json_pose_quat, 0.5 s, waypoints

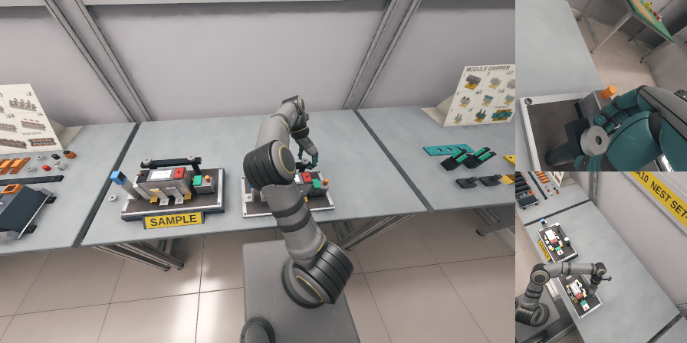R 436 -80 117, 1 2 -100, -84 -54 -2, 38, tips 13 14 104, 18 65 105, 3 65 106. Base. Head -6 53. Camera 14 152 633, 60 -6 -80, -10 -100 0
{"arm": {"position": [0.436, -0.080, 0.117], "rotation": [0.011, -0.876, 0.482, -0.002], "gripper": 0.038, "thumb": [0.013, 0.014, 0.104], "index": [0.018, 0.065, 0.105], "middle": [0.003, 0.065, 0.106]}, "base": [0.000, 0.000, 0.000], "head": [-0.099, 0.920]}

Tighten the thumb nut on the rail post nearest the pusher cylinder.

{"arm": {"position": [0.437, -0.079, 0.119], "rotation": [0.006, -0.996, -0.088, -0.007], "thumb": [0.013, 0.013, 0.104], "middle": [0.003, 0.065, 0.105]}}
